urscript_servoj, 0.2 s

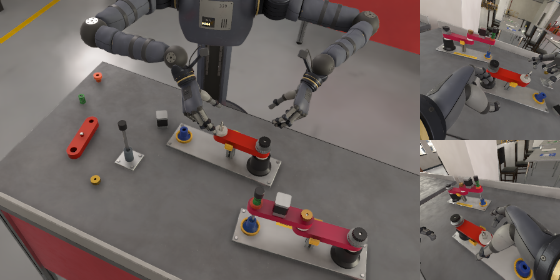R joints 90 33 -85 103 56 -50 103, 599 36 171, 6 70 -71, 100 -9 0, 85, tips 15 -12 123, 22 105 124, 5 70 119, -10 40 66, -21 39 59. L joints 76 80 -78 119 82 -31 70, 529 226 143, 13 -76 -64, -99 -17 0, 56, tips 15 -11 124, 24 -82 126, 6 -82 125, -10 -40 66, -22 -40 59. Torso joints 592. Base. Camera 1448 40 1077, -64 -1 -77, -8 100 5
servoj([1.5694, 0.5686, -1.4859, 1.7972, 0.9699, -0.8714, 1.8054]) # right
rq_move(29) # right
set_thumb([0.015, -0.012, 0.123]) # right
set_index([0.022, 0.105, 0.124]) # right
set_middle([0.005, 0.070, 0.119]) # right
set_ring([-0.010, 0.040, 0.066]) # right
set_little([-0.021, 0.039, 0.059]) # right
servoj([1.3318, 1.3919, -1.3591, 2.0812, 1.4251, -0.5380, 1.2202]) # left
rq_move(105) # left
set_thumb([0.015, -0.011, 0.124]) # left
set_index([0.024, -0.082, 0.126]) # left
set_middle([0.006, -0.082, 0.125]) # left
set_ring([-0.010, -0.040, 0.066]) # left
set_little([-0.022, -0.040, 0.059]) # left
set_torso([0.592])
set_base([0.000, 0.000, 0.0000])

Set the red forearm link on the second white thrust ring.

rq_move(0) # right
set_index([0.024, 0.105, 0.124]) # right
set_middle([0.006, 0.103, 0.125]) # right
set_ring([-0.010, 0.041, 0.066]) # right
rq_move(107) # left
set_thumb([0.016, -0.011, 0.124]) # left
